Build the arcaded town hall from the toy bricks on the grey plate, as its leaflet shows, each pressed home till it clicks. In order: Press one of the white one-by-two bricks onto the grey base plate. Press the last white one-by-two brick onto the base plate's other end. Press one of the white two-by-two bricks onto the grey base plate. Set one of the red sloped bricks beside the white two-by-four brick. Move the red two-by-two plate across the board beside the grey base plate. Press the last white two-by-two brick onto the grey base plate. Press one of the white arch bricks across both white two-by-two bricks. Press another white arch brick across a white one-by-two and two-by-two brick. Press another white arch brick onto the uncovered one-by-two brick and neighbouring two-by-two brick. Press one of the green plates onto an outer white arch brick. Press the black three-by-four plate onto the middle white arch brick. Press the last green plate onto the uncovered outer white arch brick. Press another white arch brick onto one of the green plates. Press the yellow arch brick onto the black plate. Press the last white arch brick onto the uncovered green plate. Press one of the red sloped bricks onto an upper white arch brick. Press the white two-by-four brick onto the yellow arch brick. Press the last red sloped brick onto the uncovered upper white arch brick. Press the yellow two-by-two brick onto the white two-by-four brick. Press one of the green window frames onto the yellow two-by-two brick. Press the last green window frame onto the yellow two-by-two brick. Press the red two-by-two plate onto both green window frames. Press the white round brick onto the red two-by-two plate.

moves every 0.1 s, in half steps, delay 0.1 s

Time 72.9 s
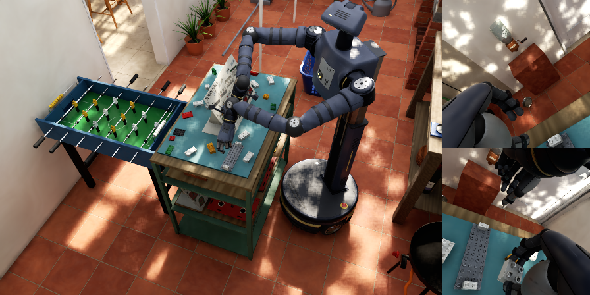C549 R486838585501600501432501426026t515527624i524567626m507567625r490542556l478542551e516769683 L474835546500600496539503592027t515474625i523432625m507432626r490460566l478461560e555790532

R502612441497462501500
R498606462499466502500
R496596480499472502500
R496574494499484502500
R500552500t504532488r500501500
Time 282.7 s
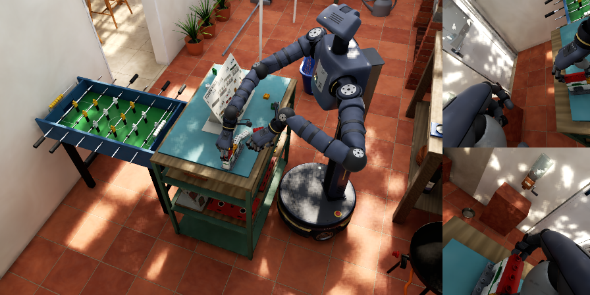C549 R478857552501600499459500409058t515509624i523582625m506582625r490543556l478542551e525798644 L516807518500600500599500513035t515488611i515419612m506457574r490460566l479461559e600772468

R499502497
R499504497499500497500
R500506500
hold
hold
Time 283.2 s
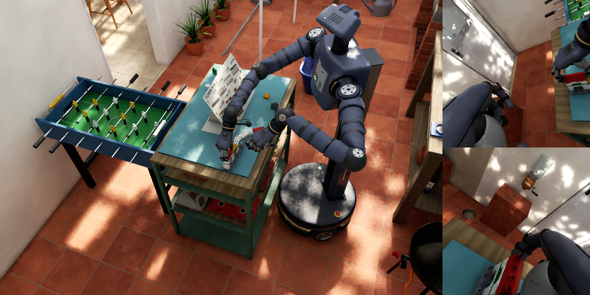C549 R478857552502600498458499409058t515509624i523581625m506582625r490543556l478542551e525798644 L516807518500600500599500513035t515488611i515419612m506457574r490460566l479461559e600772468

R500502500t501518498i500491499m500492498
R500500500t500501500i500500501m500499500
Rt500499500i500501500m500501500
R500498500t500498500i500503500m500503500
Rt500497500i500504500m500504500
R500496500t500494500i500508500m500508500r500499502l500499501
R500488500t500494500i500508500m500508500r500496503l501498505
